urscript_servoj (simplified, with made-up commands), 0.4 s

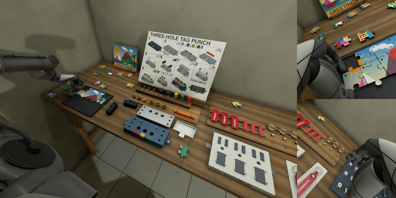R joints 49 116 -53 118 -79 42 -165, 479 -426 1050, 0 0 -100, 99 14 0, 104, tips 9 -10 133, 25 112 135, 7 113 135, -11 113 131. L joints 37 98 -67 73 144 -34 -33, 505 737 856, 2 -20 -98, -100 -8 0, 25, tips 15 -22 122, 17 -79 124, 7 -47 77, -11 -45 67. Torso joints 678. Base. Head 28 42. Camera 127 40 1384, 66 35 -67, 47 -88 0
right: servoj([0.8478, 2.0219, -0.9197, 2.0511, -1.3868, 0.7297, -2.8832])
right: rq_move(0)
right: set_thumb([0.009, -0.010, 0.133])
right: set_index([0.025, 0.112, 0.135])
right: set_middle([0.007, 0.113, 0.135])
right: set_ring([-0.011, 0.113, 0.131])
left: servoj([0.6542, 1.7144, -1.1755, 1.2801, 2.5049, -0.5854, -0.5757])
left: rq_move(194)
left: set_thumb([0.015, -0.022, 0.122])
left: set_index([0.017, -0.079, 0.124])
left: set_middle([0.007, -0.047, 0.077])
left: set_ring([-0.011, -0.045, 0.067])
set_torso([0.678])
set_base([0.000, 0.000, 0.0000])
set_head([0.4843, 0.7291])

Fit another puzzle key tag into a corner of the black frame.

left: servoj([0.6755, 1.7495, -1.1674, 1.3053, 2.4796, -0.6096, -0.5360])
left: rq_move(180)
left: set_thumb([0.015, -0.018, 0.122])
left: set_index([0.017, -0.083, 0.124])
left: set_middle([0.007, -0.047, 0.079])
left: set_ring([-0.011, -0.044, 0.071])
set_base([0.000, 0.000, 0.0005])
